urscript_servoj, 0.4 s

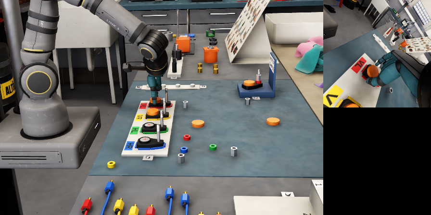R joints -19 6 -22 123 46 62 -118, 372 99 32, 0 0 -100, 0 100 0, 28, tips 13 11 104, 13 67 106, 6 37 58. Torso joints 470. Base. Camera 504 -1091 469, -9 93 -37, 100 8 -4
servoj([-0.3384, 0.1129, -0.3759, 2.1423, 0.8015, 1.0842, -2.0665])
rq_move(166)
set_thumb([0.013, 0.011, 0.104])
set_index([0.013, 0.067, 0.106])
set_middle([0.006, 0.037, 0.058])
set_torso([0.470])
set_base([0.000, 0.000, 0.0000])

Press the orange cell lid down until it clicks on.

servoj([-0.3354, 0.0989, -0.3799, 2.1330, 0.7862, 1.1017, -2.0512])
rq_move(165)
set_thumb([0.013, 0.012, 0.104])
set_index([0.013, 0.068, 0.106])
set_middle([0.005, 0.037, 0.062])
